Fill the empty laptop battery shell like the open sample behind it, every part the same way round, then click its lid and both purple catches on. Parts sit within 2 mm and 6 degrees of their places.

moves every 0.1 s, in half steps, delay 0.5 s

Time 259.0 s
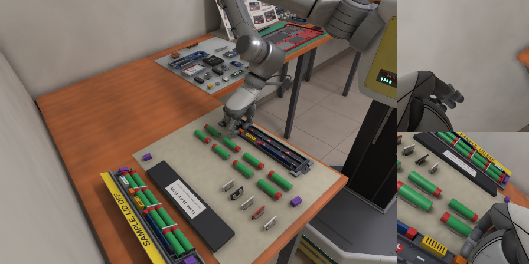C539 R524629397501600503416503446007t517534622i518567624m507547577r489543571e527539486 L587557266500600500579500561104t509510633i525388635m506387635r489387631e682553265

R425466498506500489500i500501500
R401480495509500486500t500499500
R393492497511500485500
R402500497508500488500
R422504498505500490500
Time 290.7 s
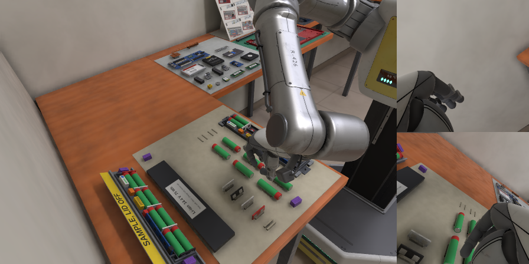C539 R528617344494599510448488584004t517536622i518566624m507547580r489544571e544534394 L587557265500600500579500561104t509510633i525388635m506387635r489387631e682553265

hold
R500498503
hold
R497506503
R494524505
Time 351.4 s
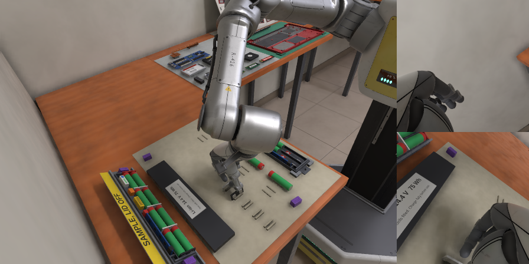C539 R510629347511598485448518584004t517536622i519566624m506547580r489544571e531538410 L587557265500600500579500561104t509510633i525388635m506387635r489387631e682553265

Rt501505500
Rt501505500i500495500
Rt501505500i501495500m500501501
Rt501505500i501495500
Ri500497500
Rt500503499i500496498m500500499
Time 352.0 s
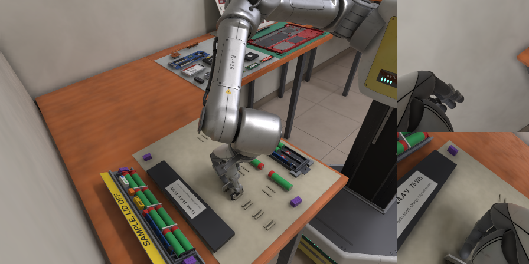C539 R510630347511598485448518584001t518538622i519564624m506546580r489544571e531539409 L587557265500600500579500561104t509510633i525388635m506387635r489387631e682553265

R501500501t501506497i501493496m500500497r500500497
Rt501508496i502491494m500500496
Rt501508496r500500497
Rt501509496i502491495m500500497r500500497
R501494504t501509497m500500497r500500497
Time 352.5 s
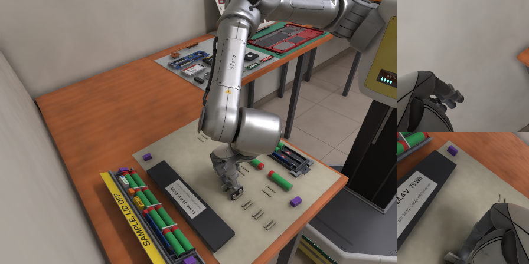C539 R510630347511598485448518584000t518544623i519560625m506547580r489544571e531539409 L587557265500600500579500561104t509510633i525388635m506387635r489387631e682553265

R501490504t501509497i501491496m500500497r500500497
R501482504t501509497m500500497r500501497
R503474506t501508497m500500497r500501497
R508468509
R519464515501500501500t501509496m500500497r500501497
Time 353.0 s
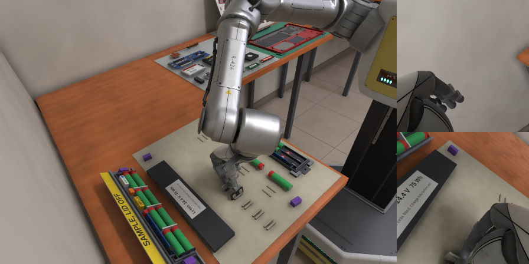C539 R510630347511598485448518584000t519545622i520559623m507547576r489544567e531539409 L587557265500600500579500561104t509510633i525388635m506387635r489387631e682553265

R538462527504500502500e509464510
R557466540506500503500
R573472550506500503500t501508497m500501498r500501499
R582478558507500505500
R586486562507500505500
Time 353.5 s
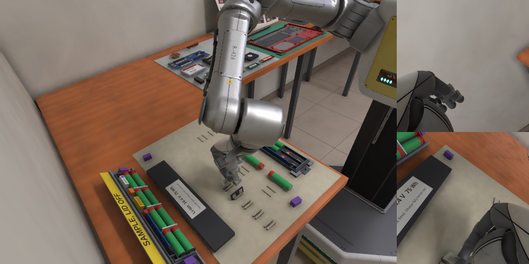C539 R511625348511598485448518584000t519545622i519559624m507547571r489545563e532536411 L587557265500600500579500561104t509510633i525388635m506387635r489387631e682553265

R589492563507502505500e515468511
R588500561508502503500e515474502
R582506558508500503500e513482494
R570512550507500502500
R555518540504500502500
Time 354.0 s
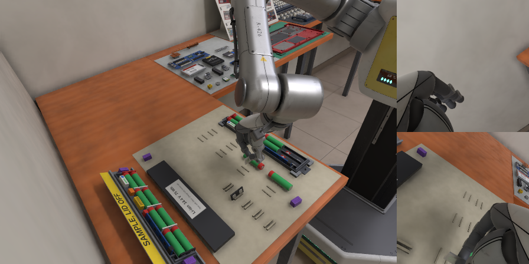C539 R526618358507599489447513584000t519545622i519559624m507548568r489546560e534525417 L587557265500600500579500561104t509510633i525388635m506387635r489387631e682553265

R533522524503500500500
R516518512
R508510506
hold
hold
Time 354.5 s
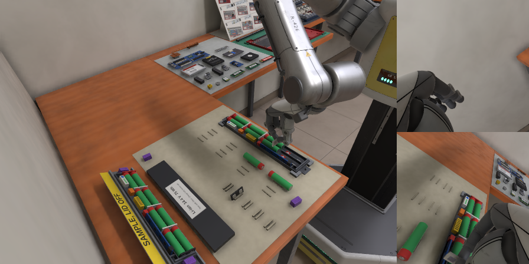C539 R548619373502600494447506585000t519545622i519559624m507548568r489546560e537517418 L587557265500600500579500561104t509510633i525388635m506387635r489387631e682553265

R500498503
Rt501509496
Rt501509496
R500504500504500502500t501509496
R500512497510498505500t501508497
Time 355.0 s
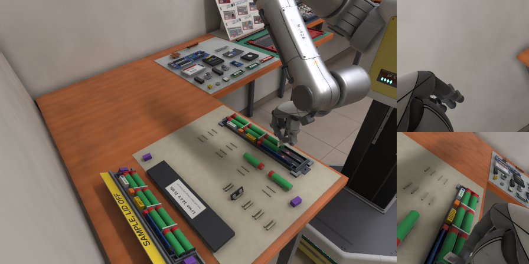C539 R551622375502600495447505585000t519545622i519559624m507548568r489546560e537519416 L587557265500600500579500561104t509510633i525388635m506387635r489387631e682553265

R502516496510496505500t501508497
R501514499t501508497
R500510503t501509496
R498506507500500500500t500509496
R498506507t500508496
R498510504t500508497
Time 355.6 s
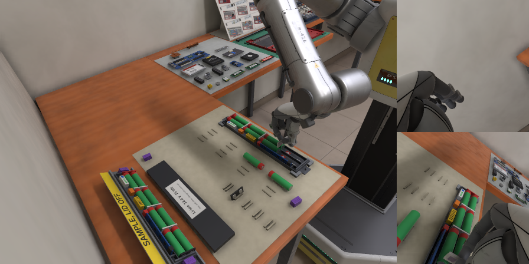C539 R551623375501600499447502585000t519545622i519559624m507548568r489546560e538520413 L587557266500600500579500561104t509510633i525388635m506387635r489387631e682553265

R500510503t500508497
R501508501t500509497
Rt500509497
Rt501509497
Rt500504498i501495498
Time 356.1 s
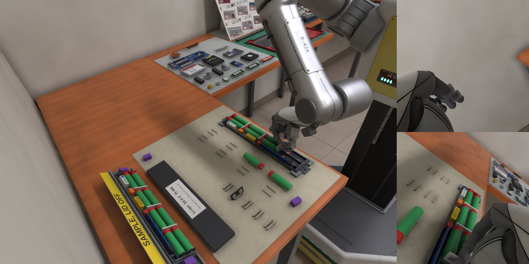C539 R551626375500600501446499584000t519545622i519559624m507548568r489546560e538522411 L587557266500600500579500561104t509510633i525388635m506387635r489387631e682553265

Rt500500499i500499500
Rt500499500i500501500
hold
Rt500499500i500502500
hold
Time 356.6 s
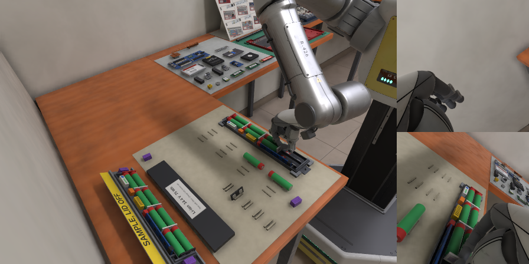C539 R551628375500600501446499584000t519545622i519558624m507548568r489546560e538523410 L587557265500600500579500561104t509510633i525388635m506387635r489387631e682553265

Rt499495499i499506500m500500501r500500501
Rt499493499i499508500m500499506r500498505
Rt499494500i498509501r500499506
Rt500497500i499507501m500500506r500499506
Rt500500501i499505502m500501504r500499506
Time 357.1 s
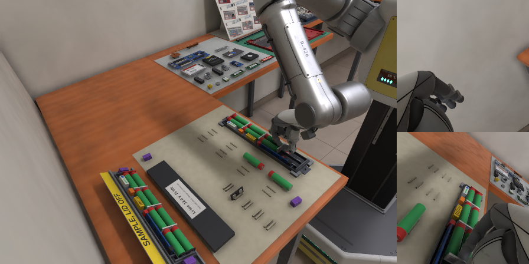C539 R551628375500600501446499584000t518542622i519560623m507548568r489546560e538523410 L587557265500600500579500561104t509510633i525388635m506387635r489387631e682553265

Rm500501504
Rr500499504
Rm500500502
Ri499502502m500500502
hold
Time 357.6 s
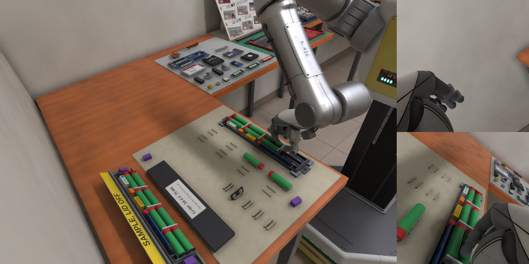C539 R551628375500600501446499584006t517536622i518567623m507547574r489545567e538523410 L587557265500600500579500561104t509510633i525388635m506387635r489387631e682553265

R501494504m500500502
R500482506i499501502
R498470504500494500500t499495500i498506501m500499501
R494460503499486499500t499494500i500504499
R485460498499468499500i500502499e507468526
R472466493497448500500i500499499e505468533
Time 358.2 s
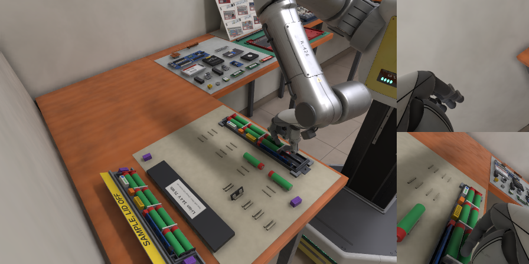C539 R551628375500600501446499584005t517536622i518567623m507548578r489544571e538523410 L587557265500600500579500561104t509510633i525388635m506387635r489387631e682553265

R462476491496430498500e499472544
R458484489497420497500
R455490489497414497500
R454496488497412497500
R454500488499412496500
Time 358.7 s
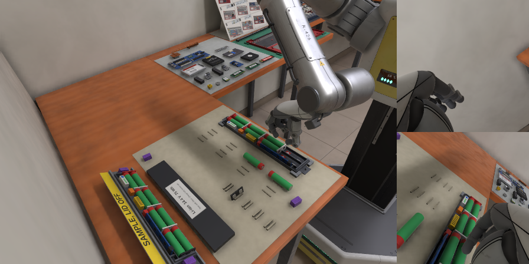C539 R550621375501600501440500580012t517532622i517573625m507547580r489544571e539517415 L587557265500600500579500561104t509510633i525388635m506387635r489387631e682553265

R454504488500410497500e474512585
R458506489499418499500e478516580
R465508491497432497500e480520567
R473506494497448497500
R482506498499464499500
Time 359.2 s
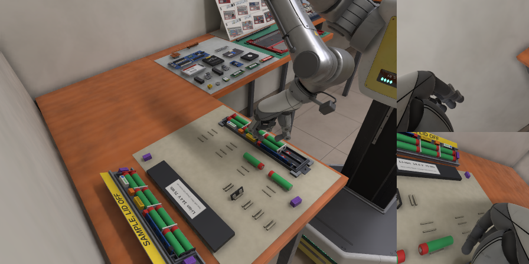C539 R538617371504600500402504517013t516530622i518572624m507547580r489544571e536513430 L587557265500600500579500561104t509510633i525388635m506387635r489387631e682553265

R489504499499480499500
hold
hold
R501498501499500501500
hold
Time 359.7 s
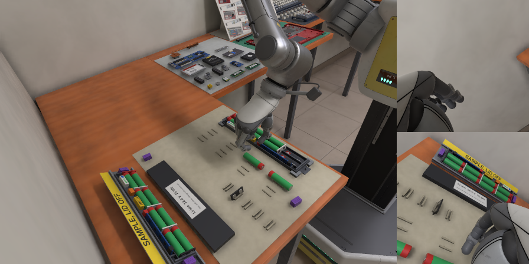C539 R529618368505600504410507456013t516530622i518572624m507547580r489544571e531517448 L587557266500600500579500561104t509510633i525388635m506387635r489387631e682553265

R501498501500500500500
hold
hold
R504518499
R506536497
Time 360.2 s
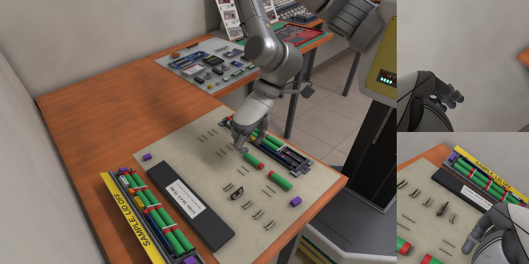C539 R527619368505600504417507445013t516530622i518572624m507547580r489544571e530518451 L587557266500600500579500561104t509510633i525388635m506387635r489387631e682553265

R509544498
R507540499
R507530499
R504522499
R503512500
